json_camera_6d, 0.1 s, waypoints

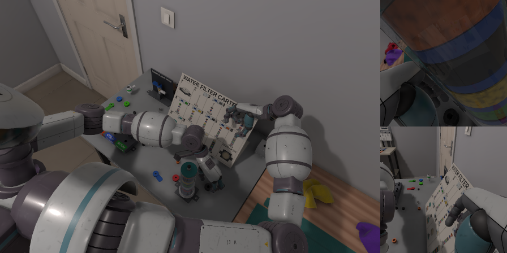R 179 6 1023, -46 68 57, -45 -73 51, 39, tips 22 17 145, 22 98 146, 9 54 93. L 82 256 1079, -1 62 79, -73 -54 42, 45, tips 21 -25 153, 33 -91 154, 9 -90 154. Base. Camera 1063, 4 -59 -81
{"right": {"position": [0.179, 0.006, 1.023], "rotation": [-0.765, 0.026, -0.643, -0.453, -0.731, 0.510], "gripper": 0.039, "thumb": [0.022, 0.017, 0.145], "index": [0.022, 0.098, 0.146], "middle": [0.009, 0.054, 0.093]}, "left": {"position": [0.082, 0.256, 1.079], "rotation": [-0.682, 0.572, -0.456, -0.731, -0.542, 0.415], "gripper": 0.045, "thumb": [0.021, -0.025, 0.153], "index": [0.033, -0.091, 0.154], "middle": [0.009, -0.090, 0.154]}, "base": [0.000, 0.000, 0.000]}

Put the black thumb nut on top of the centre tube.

{"right": {"position": [0.179, 0.006, 1.023], "rotation": [-0.765, 0.025, -0.643, -0.453, -0.732, 0.509], "gripper": 0.038, "thumb": [0.022, 0.017, 0.145], "index": [0.022, 0.099, 0.146], "middle": [0.009, 0.055, 0.092]}, "left": {"position": [0.085, 0.272, 1.095], "rotation": [-0.681, 0.573, -0.456, -0.732, -0.543, 0.411], "gripper": 0.044, "thumb": [0.021, -0.026, 0.153], "index": [0.033, -0.091, 0.154], "middle": [0.009, -0.092, 0.154]}, "base": [-0.001, 0.000, -0.001]}
